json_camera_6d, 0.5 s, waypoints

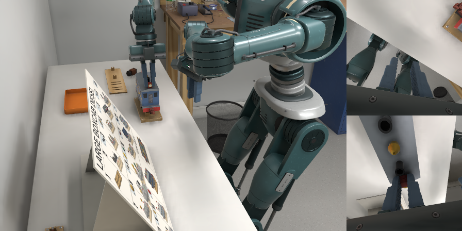R -77 -107 1210, 6 96 26, 97 -12 20, 12. L 66 -61 1186, 0 87 49, -55 -41 72, 24. Base. Camera 1485, 0 -87 -49
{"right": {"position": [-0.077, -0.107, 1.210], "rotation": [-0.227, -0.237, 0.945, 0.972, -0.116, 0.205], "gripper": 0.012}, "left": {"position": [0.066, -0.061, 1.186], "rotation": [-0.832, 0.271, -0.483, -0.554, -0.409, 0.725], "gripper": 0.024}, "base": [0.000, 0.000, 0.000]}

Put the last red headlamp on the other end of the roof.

{"right": {"position": [-0.077, -0.106, 1.211], "rotation": [-0.228, -0.245, 0.943, 0.972, -0.117, 0.204], "gripper": 0.025}, "left": {"position": [0.066, -0.061, 1.186], "rotation": [-0.832, 0.271, -0.483, -0.554, -0.409, 0.725], "gripper": 0.024}, "base": [0.000, 0.000, 0.000]}
